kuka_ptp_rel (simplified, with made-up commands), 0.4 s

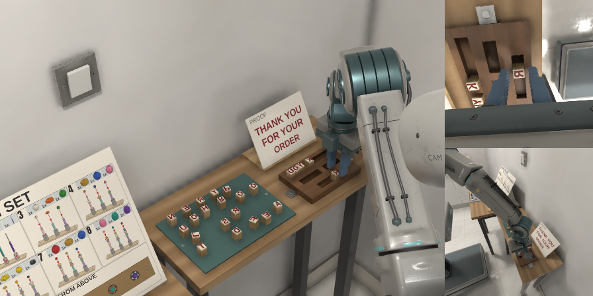R joints 32 53 -10 80 11 48 46, 533 -379 40, -1 0 -100, -100 2 1, 27. Torso joints 526. Base. Camera -171 533 1056, 59 -48 -64, -65 -76 -3

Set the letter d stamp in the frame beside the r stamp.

PTP_REL {A1 -6.42, A2 -6.06, A3 -0.45, A4 9.21, A5 0.07, A6 -2.98, A7 4.34}
